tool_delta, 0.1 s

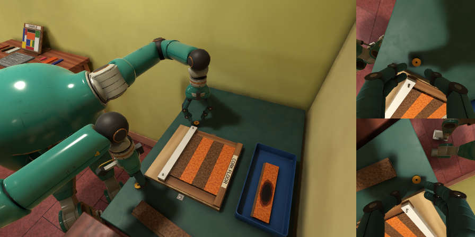R -147 541 329, 5 100 7, -59 -3 81, 33, tips 0 -26 145, 12 25 146, -12 24 146. L 50 543 604, -2 100 -7, 100 2 -2, 34, tips 0 26 146, 12 -25 146, -12 -25 147. Base. Camera 585, -3 68 74, 100 5 0

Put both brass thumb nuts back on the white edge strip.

R506500507501509469501t500501500i500500499m500500500 L503501506499508531499t500500500i500500500m500500500 B500500500
